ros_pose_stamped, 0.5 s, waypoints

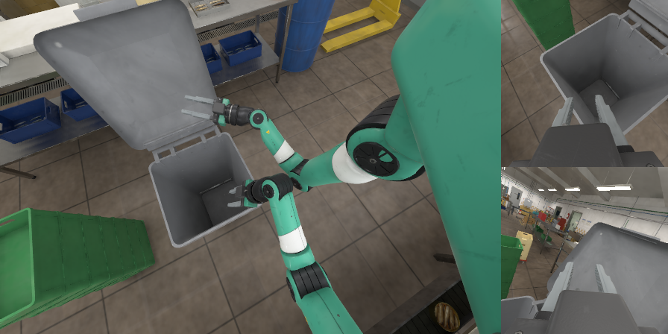R 443 -436 1216, 99 -14 5, -15 -93 33, 37. L 280 -166 1048, 56 0 -83, 0 -100 0, 37. Base. Camera 204 -56 1663, 3 -36 -93, -100 -7 0
right_pose: {position: {x: 0.4428, y: -0.4363, z: 1.2156}, orientation: {x: 0.685, y: 0.069, z: 0.704, w: 0.172}}
right_gripper: {position: 0.0369}
left_pose: {position: {x: 0.2801, y: -0.1664, z: 1.0475}, orientation: {x: 0.956, y: 0.001, z: 0.294, w: 0.000}}
left_gripper: {position: 0.0370}
base: {forward: 0.0000, left: 0.0000, turn_left: 0.000}

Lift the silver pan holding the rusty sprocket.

right_pose: {position: {x: 0.4119, y: -0.4605, z: 1.1330}, orientation: {x: 0.815, y: -0.016, z: 0.558, w: 0.154}}
left_pose: {position: {x: 0.2800, y: -0.1663, z: 1.0475}, orientation: {x: 0.956, y: 0.001, z: 0.294, w: 0.000}}
base: {forward: 0.0000, left: 0.0001, turn_left: 0.000}
